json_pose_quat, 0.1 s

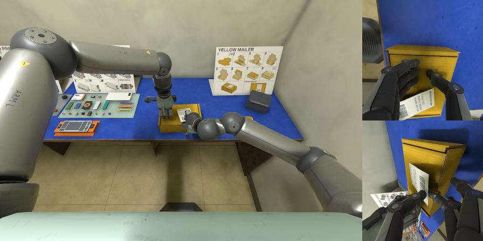R 553 -26 108, 71 29 -64, -62 -16 -77, 0, tips 0 -1 141, 23 66 147, 0 11 148, -23 62 147. L 609 77 90, 10 1 -100, 99 4 10, 13, tips 0 16 145, 23 -15 146, 0 -15 146, -23 -15 147. Base. Head 0 52. Camera 129 -1 641, 61 0 -79, 0 -100 0
{"right": {"position": [0.553, -0.026, 0.108], "rotation": [0.363, -0.728, 0.538, -0.220], "gripper": 0.000, "thumb": [0.000, -0.001, 0.141], "index": [0.023, 0.066, 0.147], "middle": [0.000, 0.011, 0.148], "ring": [-0.023, 0.062, 0.147]}, "left": {"position": [0.609, 0.077, 0.090], "rotation": [0.033, 0.694, 0.719, 0.037], "gripper": 0.013, "thumb": [0.000, 0.016, 0.145], "index": [0.023, -0.015, 0.146], "middle": [0.000, -0.015, 0.146], "ring": [-0.023, -0.015, 0.147]}, "base": [0.000, 0.000, 0.000], "head": [0.001, 0.907]}

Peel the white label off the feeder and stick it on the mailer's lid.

{"right": {"position": [0.557, -0.025, 0.118], "rotation": [0.361, -0.723, 0.545, -0.223], "thumb": [0.000, 0.003, 0.139], "middle": [0.000, 0.005, 0.146], "ring": [-0.023, 0.062, 0.146]}, "left": {"position": [0.610, 0.076, 0.092], "rotation": [0.032, 0.693, 0.719, 0.039], "gripper": 0.015, "middle": [0.000, -0.016, 0.148], "ring": [-0.023, -0.016, 0.148]}}
